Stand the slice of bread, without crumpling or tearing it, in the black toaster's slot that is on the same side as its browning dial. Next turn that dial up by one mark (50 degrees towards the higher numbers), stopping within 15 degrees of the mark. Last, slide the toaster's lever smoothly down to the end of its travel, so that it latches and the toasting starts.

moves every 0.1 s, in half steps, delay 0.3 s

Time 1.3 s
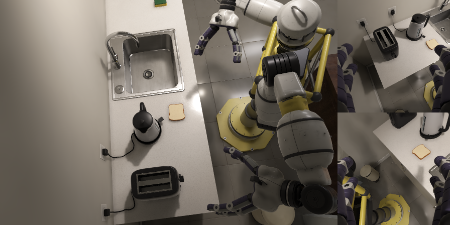C570 R554796444481560422414529542202t529383735i529616735m471616735r471384735e579831590 L545753270429567522534505594202t529617735i529383734m471383734r471617734e598710369

hold
R500496500 L500496500e478500497
R500482500e506474509 L500484500e442498492
R500468500e510454514 L498468499e426488488
R500454500e509442511 L500456500e426480484
R502446501e505438506 L500446500e448474484
R500450500e504444505 L498450499e478468490
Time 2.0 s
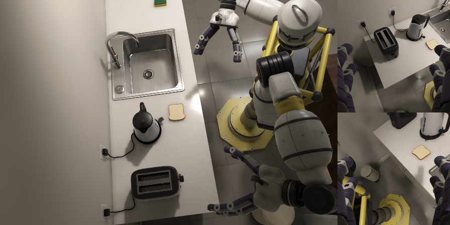C570 R554793444481560422414529543202t529383735i529616735m471616735r471384735e579829591 L545751270429567521533505594202t529617735i529383734m471383734r471617734e593710369

R500458500e504454505 L500460500e495462494
R500460500e504456505 L500462500e499458497
R500458500e505454506 L500460500e501458498
R500460500e505454506 L499460502e501458498
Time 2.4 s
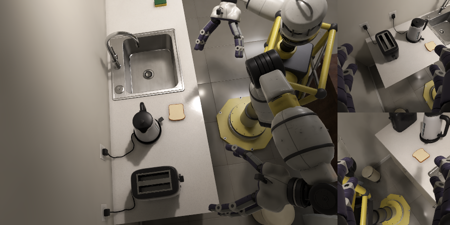C570 R554781444481560422414529543202t529383735i529616735m471616735r471384735e581813593 L545739270429567521533505594202t529617735i529383734m471383734r471617734e582702366

R500466500e505460506 L499464502e500460500
R499474502e504466508 L498472499e499460502
R499486502e504480508 L498486499e497476501
L500498500
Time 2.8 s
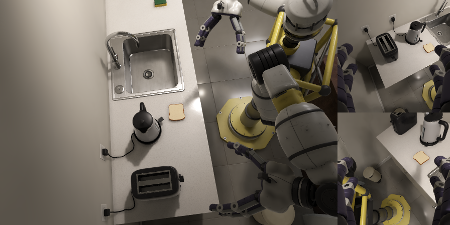C570 R554773444481560422414529543202t529383735i529616735m471616735r471384735e582803594 L545730270429567522534505594202t529617735i529383734m471383734r471617734e582693366

hold
hold
hold
R505498506 L497496498499500502500t500495500i500505500m500505500r500495500e512494503
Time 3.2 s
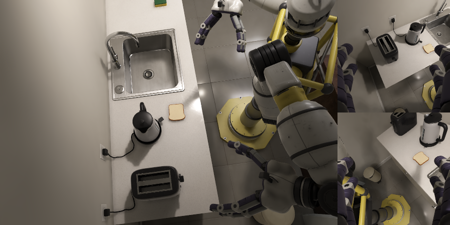C570 R554771444481560422414529543202t529383735i529616735m471616735r471384735e582801595 L545729270429567522534505594202t529617735i529383734m471383734r471617734e581690366

R507496514 L487492494499498504500t500488500i500512500m500512500r500488500e524490504
R516494530 L479482488499496509500t500489500i500512500m500512500r500488500e533488505
R521494543 L469472481497494512500t500491500i500511500m500511500r500489500e525492505
R528490558 L455464477494492515500t500494500i500511500m500511500r500489500e509498501
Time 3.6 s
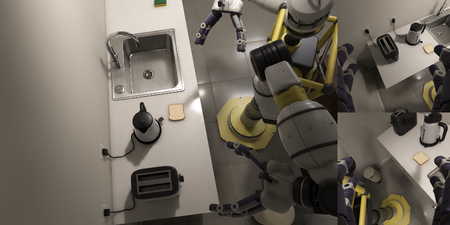C570 R555770445481560422414529543202t529383735i529616735m471616735r471384735e583801596 L544728270428566522533505594196t529611735i529390735m471390735r471610735e584689367

R530488566 L441460472494490520500t500495500i500511500m500511500r500489500e499500502
R534488571 L433454467494490523500t500494500i500511500m500511500r500489500
R536488571 L434450465495490525500t500493500i500511500m500511500r500489500
R536488571 L434450462494488527500t500492500i500511500m500511500r500489500
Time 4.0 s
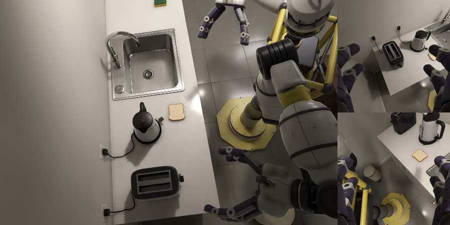C570 R560769455481559422414528543202t529383735i529616735m471616735r471384735e587802602 L536722265422561518529510595172t529601735i529403735m471403735r471597735e587688366

R535488572 L431450463492486529500t500492500i500511500m500511500r500489500e477510506
R534490571 L433452467492488526500t500491500i500511500m500511500r500489500e471512507
R533490569 L439456468493488524500t500491500i500512500m500512500r500488500
R530488559 L449464472495490521500t500491500i500512500m500512500r500488500
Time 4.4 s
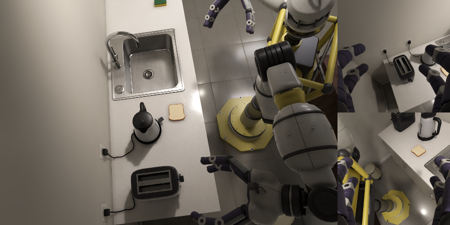C570 R568766473480559422414528543202t529383735i529616735m471616735r471384735e598805615 L519709256411546509519518596146t529590735i529418735m471418735r471582735e583689364

R525490549 L461472479495492518500t500491500i500512500m500512500r500488500
R515494532 L472482484495494514500t500490500i500512500m500512500r500488500
R508498520 L482490490499494509500t500490500i500512500m500512500r500488500
R504498508 L493494495t500490500i500512500m500512500r500488500
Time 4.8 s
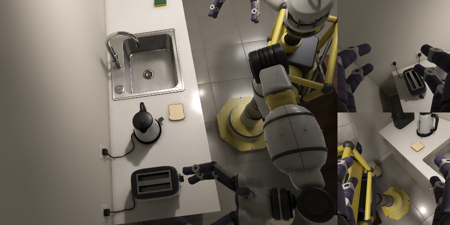C570 R575764486480559422414528543202t529383735i529616735m471616735r471384735e606807623 L507700250406534503511524596120t529578735i529433735m471433735r471567735e580691364

Lt500489500i500512500m500512500r500488500
Lt500488500i500512500m500512500r500488500
L500502500499500502500t500488500i500512500m500512500r500488500
Lt500488500i500513500m500513500r500487500
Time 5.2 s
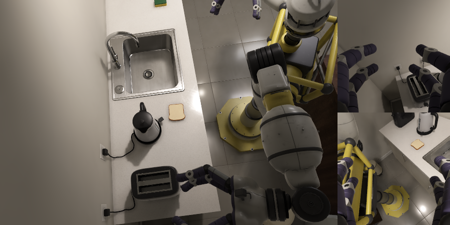C570 R576763489481559422414529543202t529383735i529616735m471616735r471384735e607808624 L505698248405531501508524597096t529567735i529446735m471446735r471554735e579691364

Lt500487500i500506500m500506500r500494500
Lt500487500i500506500m500506500r500494500
Lt500487500
Lt500497499i500507499m500507499r500492499
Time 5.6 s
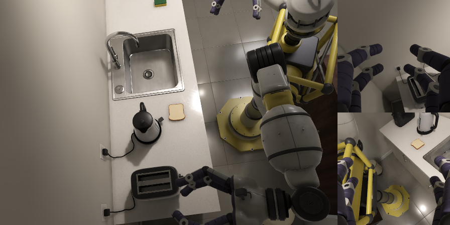C570 R576763489481560422414529543202t529383735i529616735m471616735r471384735e607807624 L505699248405530500508525597065t529551735i529461735m471461735r471539735e579691365

Lt500497500i500501500m500501500r500499500
L497496501497500501500t500497500
L485486504492502504500
L468470512482504512500
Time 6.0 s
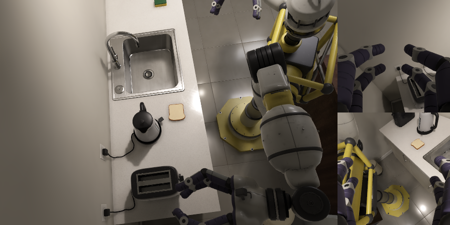C570 R576763489481560422414529543202t529383735i529616735m471616735r471384735e607807624 L505699248405530500508525597047t529539734i529466734m471466734r471533734e579691365

L453454519472504517500
L443442527464502521500e472514537
L436432534458502527500e465518544
L432428539453502531500e465520548
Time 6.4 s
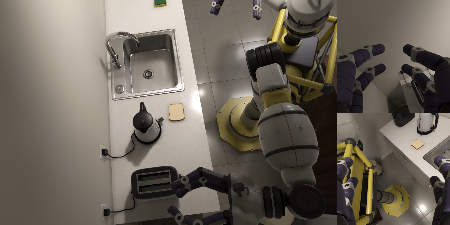C570 R576763489481560422414529543202t529383735i529616735m471616735r471384735e607807624 L498692251403523499508538592045t529535735i529465735m471465735r471535735e577692368

L436426541454500532500
L442426543454498532500
L450434541458494530500
L460446538465494527500
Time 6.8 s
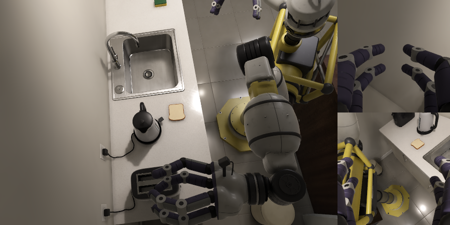C570 R576763489481560422414529543202t529383735i529616735m471616735r471384735e607807624 L484675258400502497499568574045t529535735i529465735m471465735r471535735e570696377

L470456530471494524500
L482470519480496518500e490512525
L490484510489498509500
L498494503
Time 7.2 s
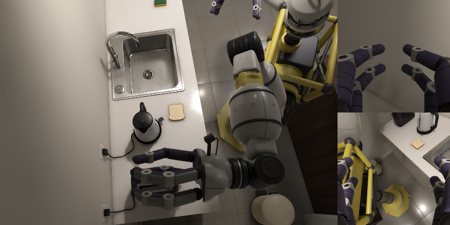C570 R576763489481560422414529543202t529383735i529616735m471616735r471384735e607807624 L476663266401485496485583554045t529535735i529465735m471465735r471535735e565700384

R500500500
hold
hold
hold
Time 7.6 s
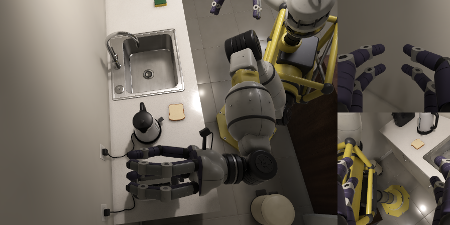C570 R576763489481560422414529543202t529383735i529616735m471616735r471384735e607807624 L474660268402479495479585548045t529535735i529465735m471465735r471535735e563702387

Le470518499
Le440538496
Le427548489
L496500499e430550486
Le430550482
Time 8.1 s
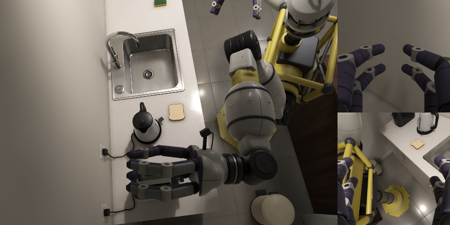C570 R577763489481560422414529543202t529383735i529616735m471616735r471384735e607807624 L474660268402479495479585548045t529535735i529465735m471465735r471535735e557706387

Le433552478
Le436552473
Le426564467
Le434560465
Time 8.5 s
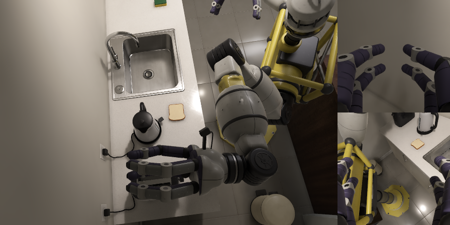C570 R576763489481560422414529543202t529383735i529616735m471616735r471384735e607807624 L474660268402480495480585548045t529535735i529465735m471465735r471535735e546713384

Le436562459
Le444560457
Le450556456
Le454556454
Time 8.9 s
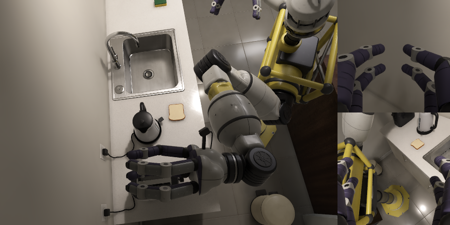C570 R576763489481560422414529543202t529383735i529616735m471616735r471384735e607807624 L474660268402480494480585548045t529535735i529465735m471465735r471535735e530727376

Le458556452
Le460556449
Le453570434
L502500501e449580426
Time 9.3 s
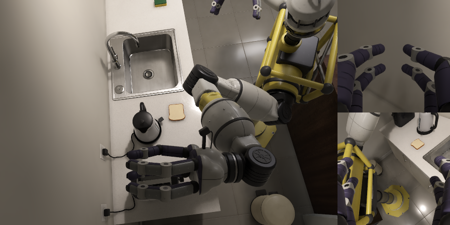C570 R576763489481560422414529543202t529383735i529616735m471616735r471384735e607807624 L474660268402480494479585548045t529535735i529465735m471465735r471535735e523736369

Le431616385
L490510493e451596401
Le476562433
Le483552435
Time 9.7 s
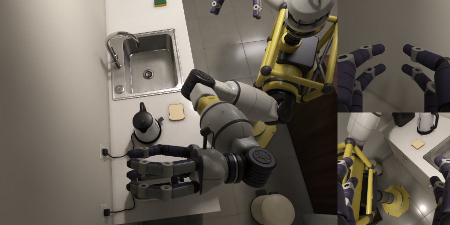C570 R577763489481560422414529542202t529383735i529616735m471616735r471384735e607807624 L475658269403478495479585548045t529535735i529465735m471465735r471535735e518743363

Le486552435
Le490552433
L499502497e495550433
Le499548434
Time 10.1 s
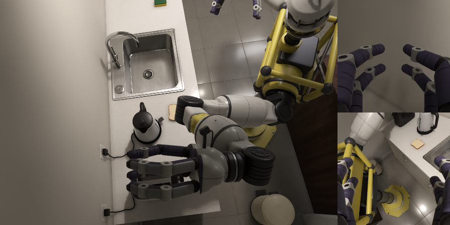C570 R577763489481560422414529543202t529383735i529616735m471616735r471384735e607807624 L474659268402480494479585548045t529535735i529465735m471465735r471535735e510762341

Le503546432
L498502496e506546431
Le510546429
Le512544429
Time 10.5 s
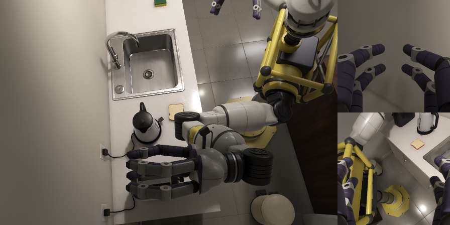C570 R576763489481560422414529543202t529383735i529616735m471616735r471384735e607807624 L474659268402479494479585548045t529535735i529465735m471465735r471535735e510772327

Le518542428
Le526552409
Le529546415
Le536548408
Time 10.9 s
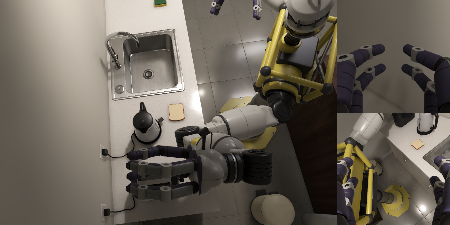C570 R576763489481560422414529543202t529383735i529616735m471616735r471384735e607807624 L474660267402479494479585548045t529535735i529465735m471465735r471535735e511777318

L499498504e541552397
Le572568345
Le565556372
L502504497
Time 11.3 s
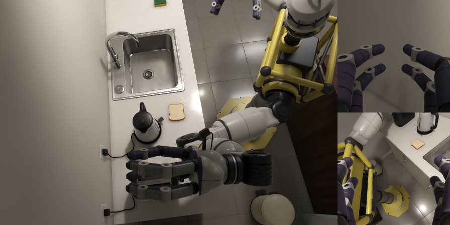C570 R576763489481560422414529543202t529383735i529616735m471616735r471384735e607807624 L474660268402478495479585548045t529535735i529465735m471465735r471535735e513781310

hold
hold
L499502494
hold
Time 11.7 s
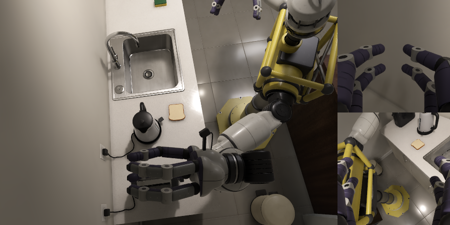C570 R576763488481560422414529543202t529383735i529616735m471616735r471384735e607807624 L474660267402479494479585548045t529535735i529465735m471465735r471535735e524790288

L499500504
L499504512498500499500
L500510514498500496500
L503518524497502491500
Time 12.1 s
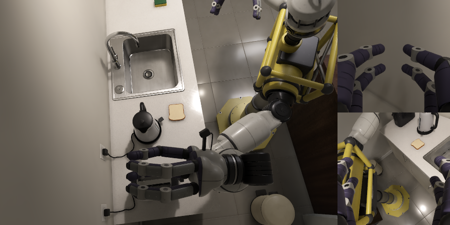C570 R576763489481560422414529542202t529383735i529616735m471616735r471384735e607807624 L474660267402478495479585548045t529535735i529465735m471465735r471535735e524790288

L503524538496504485500
L504534554494506481500
L505542567491506477500e518486481
L506550577491506474500e538492451
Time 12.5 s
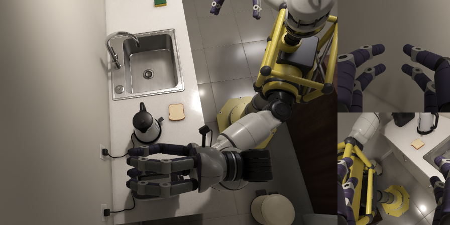C570 R576763489481560422414529542202t529383735i529616735m471616735r471384735e607807624 L474663272402483497483587546045t529535735i529465735m471465735r471535735e524790288

L508554581491508474500e553488437
L509556583492510476500e556492436
L509560583493510478500e554494442
L510562584494510481500e552492448
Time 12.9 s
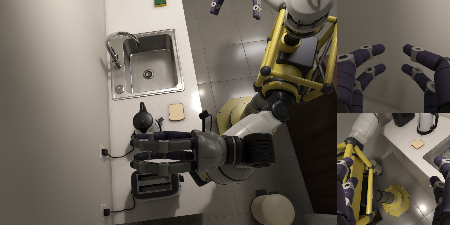C570 R576763489482560422414529542202t529383735i529616735m471616735r471384735e607807624 L475673288400498499498591541045t529535735i529465735m471465735r471535735e530788280

L512560581494512481500e546490457
L514562582494512481500e545484463
L514562582495512482500e540482469
L514564582496512481500e533482476
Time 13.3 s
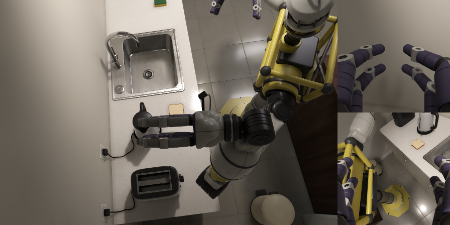C570 R576763489481560422414529542202t529383735i529616735m471616735r471384735e607807624 L477685304401511501511592537045t529535735i529465735m471465735r471535735e539787271

L516562579496512481500e530478481
L521564580495510479500e521474490
L524564579495510479500e516474494
L522566578495510479500e514472497
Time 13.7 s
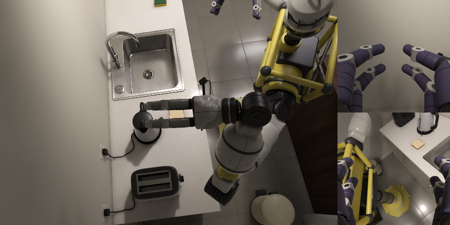C570 R576763489482560422414529542202t529383735i529616735m471616735r471384735e607807624 L480700322403524504524591533045t529535735i529465735m471465735r471535735e546784265

L524568575495510479500e513472499
L526568571495508479500e508474503
L529572571495508479500e507474505
L530572566494510477500e509472504
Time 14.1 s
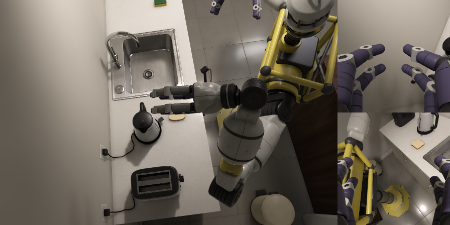C570 R576763489482560422414529542202t529383735i529616735m471616735r471384735e607807624 L485716341408538507538589527045t529535735i529465735m471465735r471535735e551777264

L532574560494510477500e509472504
L534578557494508477500e511474502
L533580554494508477500e502484504
L533584547495508475500e502488504
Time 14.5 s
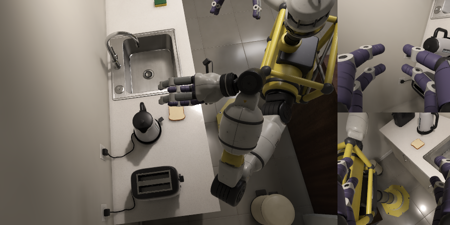C570 R576763489482560422414529542202t529383735i529616735m471616735r471384735e607807624 L491733356414551508551583521045t529535735i529465735m471465735r471535735e552771265

L532588541495508475500e504490501
L530590535494508477500e499500502
L526594532492508476500e491508503
L520600528494508474500e489516502
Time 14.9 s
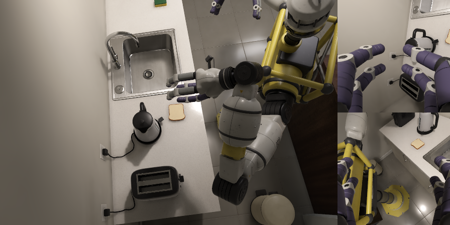C570 R576763489481560422414529542202t529383735i529616735m471616735r471384735e607807624 L498749366422562508562577515045t529535735i529465735m471465735r471535735e553768265

L513598523494508477500e491520499
L509600518496506478500
L502598516496506481500
L493602517496506481500
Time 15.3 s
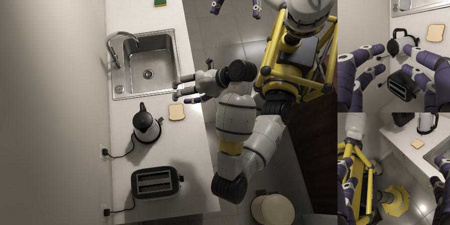C570 R576763489481560422414529543202t529383735i529616735m471616735r471384735e607807624 L504771373433573507574567509045t529535735i529465735m471465735r471535735e552769266

L489604517495504482500
L486602517496504485500e492530494
L482598516497506486500e496528495
L476600518499504487500e492530497
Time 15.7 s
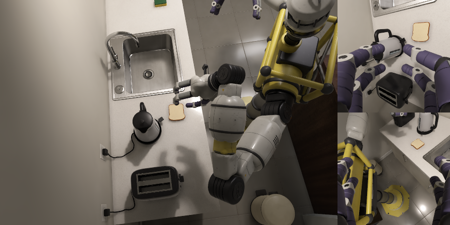C570 R576763489481560422414529543202t529383735i529616735m471616735r471384735e607807624 L505797377445583506584555502045t529535735i529465735m471465735r471535735e548777266

L472600520498504489500e487530501
L469594520498504492500e486528507
L468594522498504492500e483530508
L465596522498504492500e482526509
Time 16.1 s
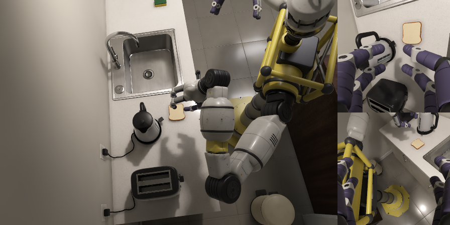C570 R576763489481560422414529543202t529383735i529616735m471616735r471384735e607807624 L502816381453588504588547499045t529535735i529465735m471465735r471535735e546781266

L463594523500504493500
L464582524501502496500
L469572520501502496500
L473558518
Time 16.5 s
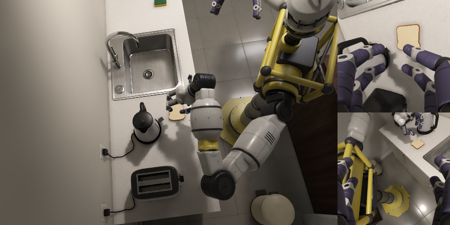C570 R576763489481560422414529543202t529383735i529616735m471616735r471384735e607807624 L495838385460592502592540496045t529535735i529465735m471465735r471535735e541787269

L477544513501502498500
L484528509
L491516506
L496506502
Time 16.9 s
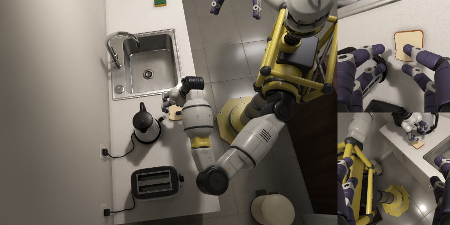C570 R576763489481560422414529543202t529383735i529616735m471616735r471384735e607807624 L488856390465594502594535494045t529535735i529465735m471465735r471535735e535792273

hold
hold
L499500502
L499510502
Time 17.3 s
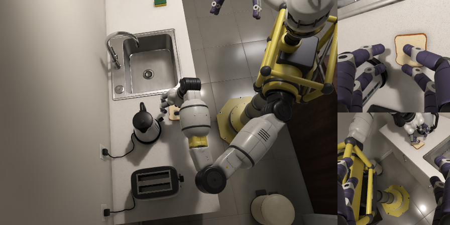C570 R576763489481560422414529543202t529383735i529616735m471616735r471384735e607807624 L486859391465594502594535494045t529535735i529465735m471465735r471535735e535793274

L500520500
L502534501
L502540501
L502536501501500498500
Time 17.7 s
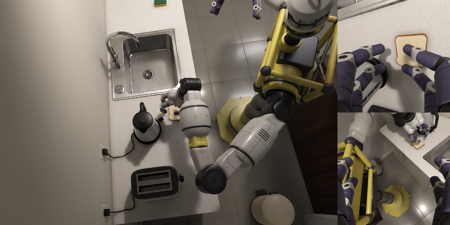C570 R576763489481560422414529543202t529383735i529616735m471616735r471384735e607807624 L486861391465594502594535494045t529535735i529465735m471465735r471535735e535794273

L503528502
L515516510500498500500
L531504519500496500500
L547500530500492500500
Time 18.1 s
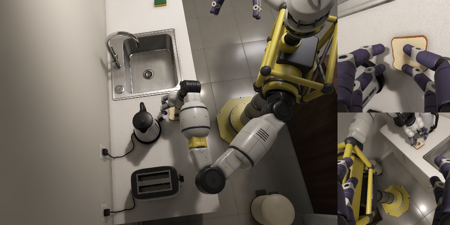C570 R576763489481560422414529543202t529383735i529616735m471616735r471384735e607807624 L486869391466594502594534494045t529535735i529465735m471465735r471535735e535797273

L557500537500490500500t500501500
L563502538498488499500
L565502539498486499500e459476557
L565502539499486497500r500501500
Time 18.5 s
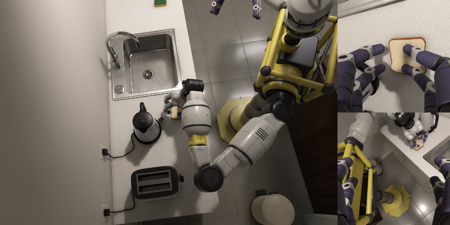C570 R576763489481560422414529542202t529383735i529616735m471616735r471384735e607807624 L492870395466594501594534498044t529535735i529465735m471465735r471535735e532796277

L563500538499486497500
R500500500 L565500539499486497500t500501500
L561502542499488497500
L555502547499490497500
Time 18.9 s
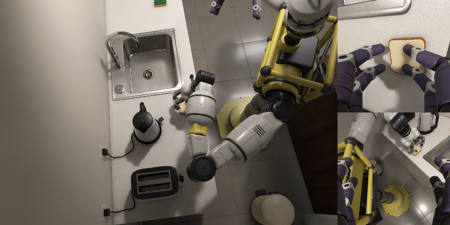C570 R576763489482560422414529542202t529383735i529616735m471616735r471384735e607807624 L506870403465593498593536507045t529535734i529465735m471465735r471535735e524792288

L545502555501490496500e462480588
L524500565e467478587
L505500574499498497500
L494502576r500501500
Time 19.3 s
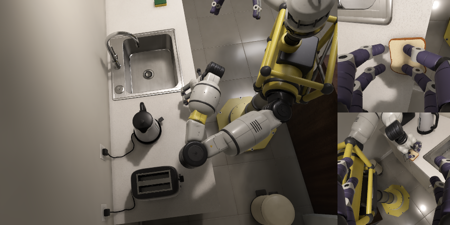C570 R576763489482560422414529542202t529383735i529616735m471616735r471384735e607807624 L521870414465593494592536517045t529535734i529465735m471465735r471535734e512787310

L490500575
L491500574r500501500
L492500572
L493500560
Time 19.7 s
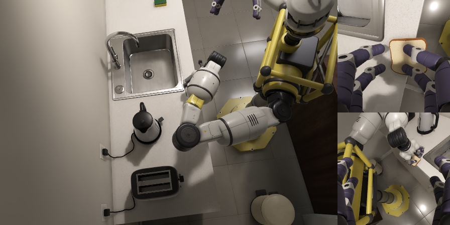C570 R576763489482560422414529542202t529383735i529616735m471616735r471384735e607807624 L522870427466594492592535519045t529535734i529465735m471465735r471535734e507785325

L495498547e495492540
L507486529503502507500t500501501
L521474515502502516500
L539478507499504523500t500499500r500499500e509442557
